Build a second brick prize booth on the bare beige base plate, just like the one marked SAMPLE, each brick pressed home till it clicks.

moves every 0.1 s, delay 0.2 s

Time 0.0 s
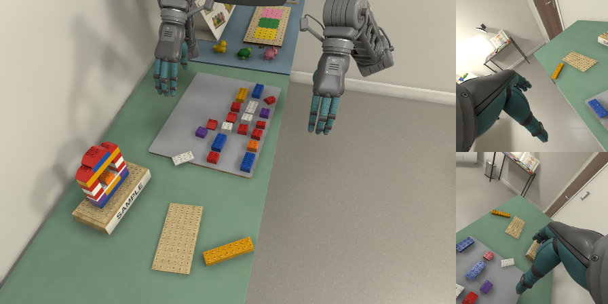C550 R461632425500600500478500403096t515488623i521606624m504606625r487607622e455656501 L548633393500600501523499597096t515512623i521394624m504394625r487393622e606641464

hold
R500498500 L500498500
R500494500e500494500 L500494500e500494500
R500489500e500488501 L500489500e500488501
R500484500e500482502 L500484500e500482501
R500479500e500480499 L500479500e500480499
R500474500e501477495 L500474500e499478496
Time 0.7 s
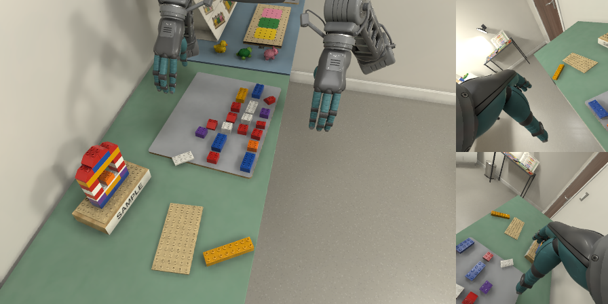C550 R461628425500600500478500403096t515488623i521606624m504606625r487607622e455651501 L548628393500600501523499597096t515512623i521394624m504394625r487393622e606637463

R500474500e501478495 L500474499e499478496
R500477500e500479498 L500477500e500479498
R500479500e500479500 L500479501e500479500
R500479500e500479500 L500479501e500479501
R500479500e500478500 L500479500e500479500
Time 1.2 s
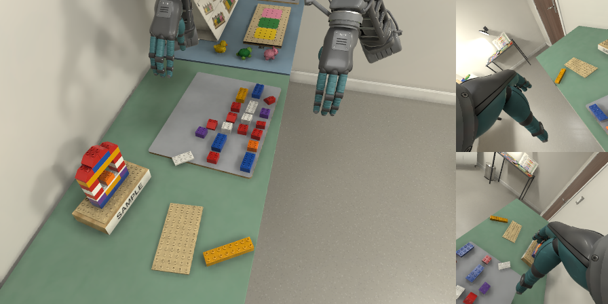C550 R461616425500600500478500403096t515488623i521606624m504606625r487607622e456642499 L548617393500600501522499597096t515512623i521394624m504394625r487393622e606628462

R500480500e500479501 L500480499e500479500
R500479500e500479500 L500479500e500479500
R500480500e500479501 L500480500e500479501
R500479500e500479500 L500479500e500479501
R500479500e500479500 L500479500e500479500
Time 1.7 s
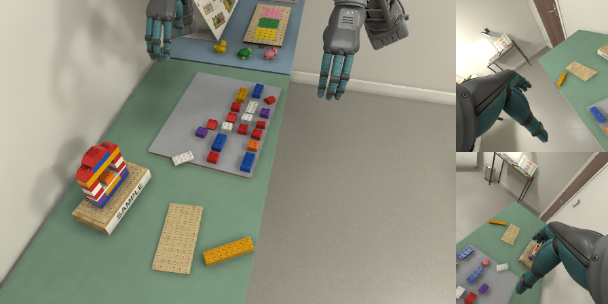C550 R461604425500600500478500403096t515488623i521606624m504606625r487607622e456629499 L548605393500600501522499597096t515512623i521394624m504394625r487393622e606614462

R500478500e500479500 L500478500e500479500
R500479500e500479501 L500479500e500479501
R500479500e500479501 L500479500e500479501
R500479500e500478500 L500479500e500478500
R500479500e500479500 L500479500e500478500
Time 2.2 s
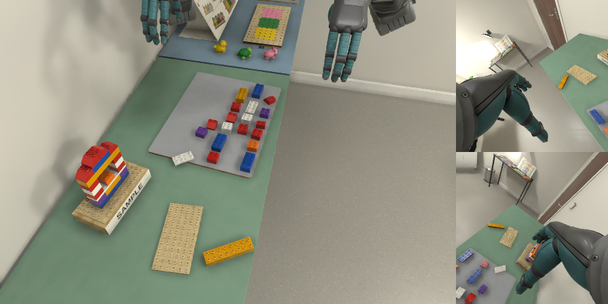C550 R461593425500600500478500403096t515488623i521606624m504606625r487607622e456618499 L548594393500600501523499597096t515512623i521394624m504394625r487393622e606603462

R500479500e500479500 L500479500e500479500
R500481500e499480502 L500481500e500479502
R500486500e498481507 L500486500e501480505
R500492500e499488506 L500492500e501487505
hold
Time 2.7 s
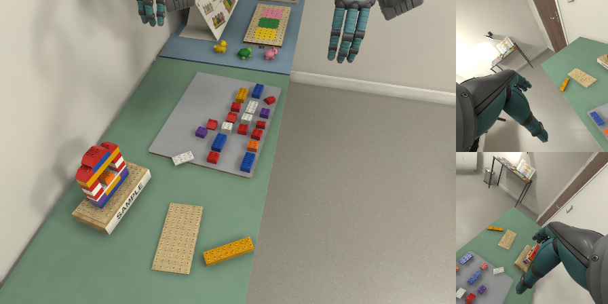C550 R461583425500600500478500403096t515488623i521606624m504606625r487607622e455607500 L548584393500600501523499597096t515512623i521394624m504394625r487393622e606592463

hold
hold
Re494501497
Re487501496
hold
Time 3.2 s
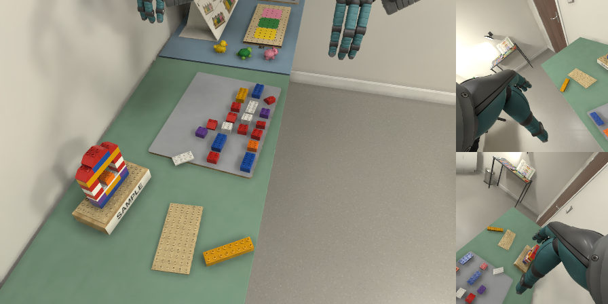C550 R461582425500600500478500403096t515488623i521606624m504606625r487607622e454606500 L548583393500600501523499597096t515512623i521394624m504394625r487393622e606591464

hold
hold
hold
hold
R500500500 B504500498
B513500493
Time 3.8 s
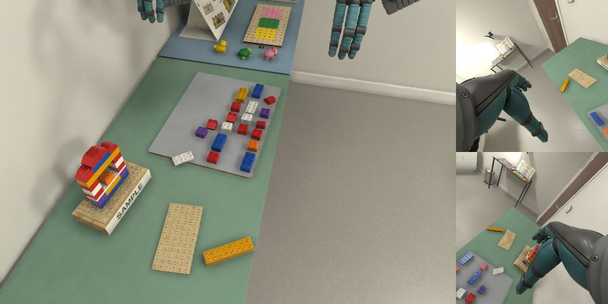C550 R461582425500600500478500403096t515488623i521606624m504606625r487607622e452606500 L548583393500600501523499597096t515512623i521394624m504394625r487393622e606591464

B525500487
B537500482
B548501477
B557502472
B563503469
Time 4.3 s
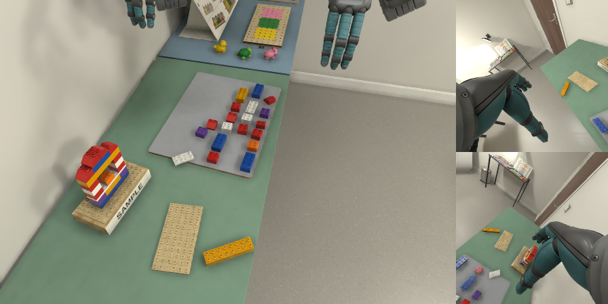C550 R456582418500600500475500403096t515488623i521606624m504606625r487607622e449606493 L542583383500600501526499597096t515512623i521394624m504394625r487393622e602591452

B566504467
B567506467
B565507467
B562509469
B556510471
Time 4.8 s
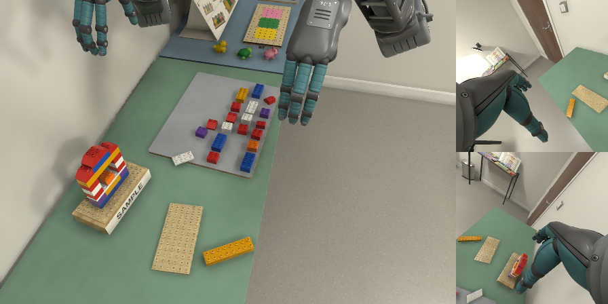C550 R438582388500600500463500407096t515488623i521606624m504606625r487607622e439606461 L519583343500600501537499593096t515512623i521394624m504394625r487393622e585591400

B548509475
B538507480
B527506486
B515504493
hold
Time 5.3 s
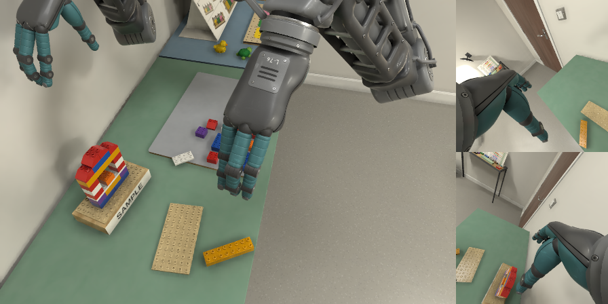C550 R424582368500600500454500411096t515488623i521606624m504606625r487607622e434606443 L501583316500600501546499589096t515512623i521394624m504394625r487393622e574591369

hold
hold
hold
hold
hold
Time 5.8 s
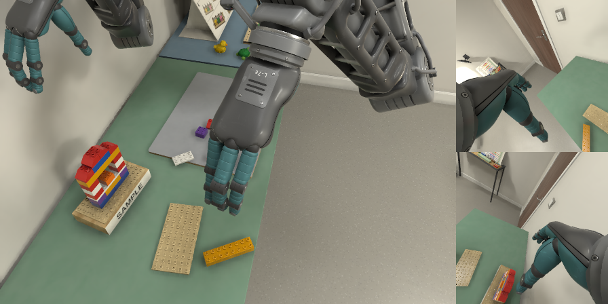C550 R424582367500600500454500411096t515488623i521606624m504606625r487607622e434606442 L500583314500600501546499589096t515512623i521394624m504394625r487393622e573591368

hold
Lr500501500
Li501500500m501500500r500518501
Li502500500r501547490
Lm502500500r502563461
Li502500500r502545449
Lr502519456
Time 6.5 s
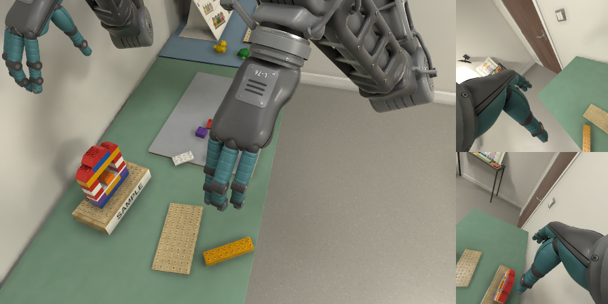C550 R423582367500600500454500411096t515488623i521606624m504606625r487607622e434606442 L500583314500600501546499589096t515512623i522395624m505394625r488414622e573591368

hold
hold
L500505500t500496501i500506501m500505500
L500513500t500488501i500515501m500512500r500500499
L500525502500502500500t500489501i500514501m500512500
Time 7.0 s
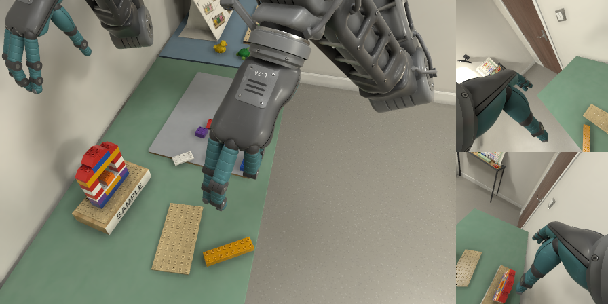C550 R423582367500600500454500411096t515488623i521606624m504606625r487607622e434606442 L500583314500600501546499589096t515512623i524395624m506394625r490460567e574591368

L500536503500504500500t500487500i500511500m500512500
L501546506500508500500t500488500i500511500m500512500
L502551509500512500500t500487500i500511500m500512500
L502552514499515500500t500487500i500511500m500512500
L502551518499517500500t500499500i500500499m500501500
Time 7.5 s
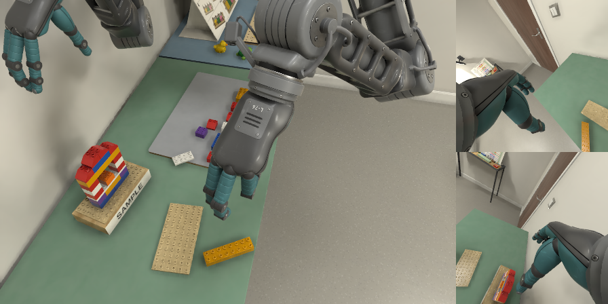C550 R423582367500600500454500411096t515488623i521606624m504606625r487607622e434606441 L500600316500600501554499584065t515494624i524415626m506413625r490460566e581593382

L503550522500518500500t500489499i499505499m500505499r500500499
L504548525500518500500t500498500i500503500m500505500r499500500
L504545530500518501500t500496500m500505500r500500501
L504543534500518501500t500499500i500501500m500501500r500500501
L505540536500518500500t501482497i499508499m500507498r500500498
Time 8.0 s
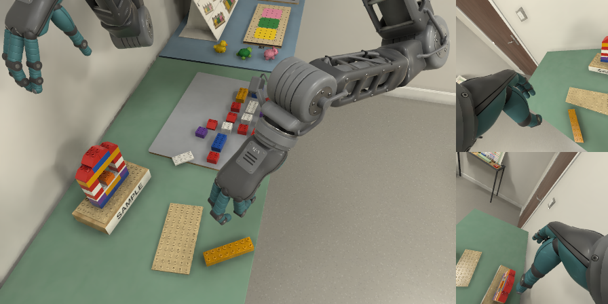C550 R423582367500600500454500411096t515488623i521606624m504606625r487607622e434606441 L501626327501600500577499564043t515482624i523424625m506423625r490460566e592587397

L505537538500518500500t500499500i500501500m500501500r500500499
L505535541500518500500t501490498i500506499m500507499r500500498
L505533544500518500500t499509501i501496500m500498501r500500501
L506530546500518500500
L506527547500519500500i500496501e511486499
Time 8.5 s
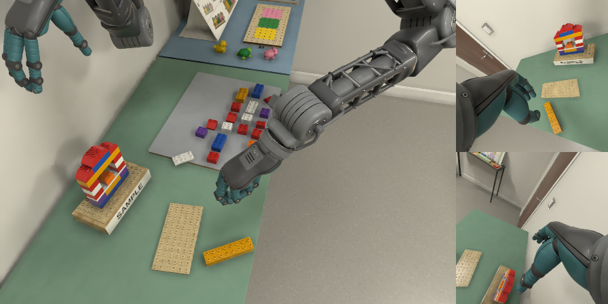C550 R423582367500600500454500411096t515488623i521606624m504606625r487607622e434606441 L503646347500600500594500535030t516474623i523429625m506428624r490460565e601578401

L506526547501519500500e508489497
L506526547501518500500
L506525548500518500500
L506525549500518500500
L506525548500517500500
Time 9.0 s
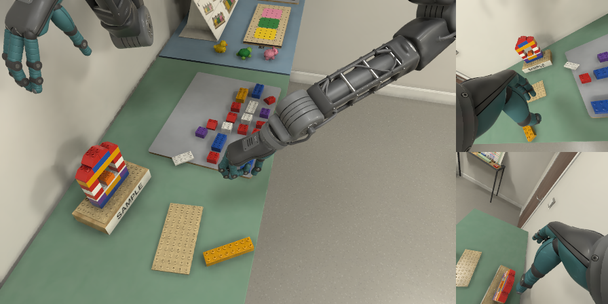C550 R423582367500600500454500411096t515488623i521606624m504606625r487607622e434606442 L506660372500600500600500502041t515481624i524425625m506426625r490460566e605573400

L506526547501516500500
L506526546501514500500
L505526542500510500500
L504525533500506500500e493510515
L503524522
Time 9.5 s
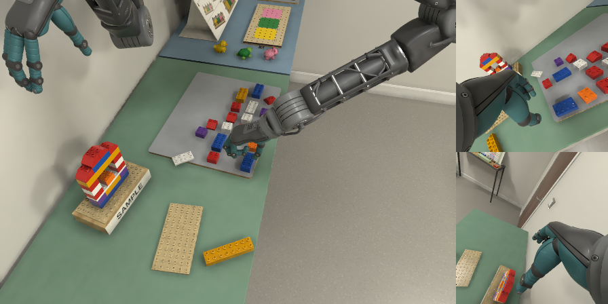C550 R423582367500600500454500411096t515488623i521606624m504606625r487607622e434606442 L508672395500600500597500476041t515481624i523425625m506426625r490460566e604574400

L502519511
L500512503
L500506500
hold
hold
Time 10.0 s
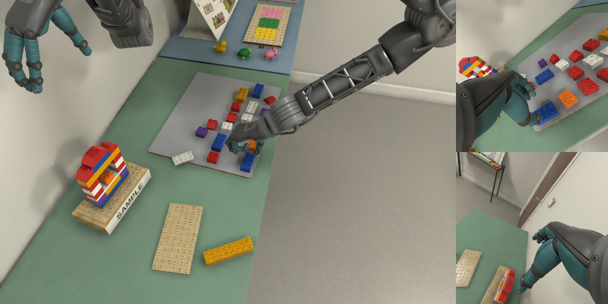C550 R423582367500600500454500411096t515488623i521606624m504606625r487607622e434606442 L509683405500600500596500470041t515481624i523425625m506426625r490460566e600579404

hold
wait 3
L503505500
L505510501500501500500
L505517500
L504521500500501500500
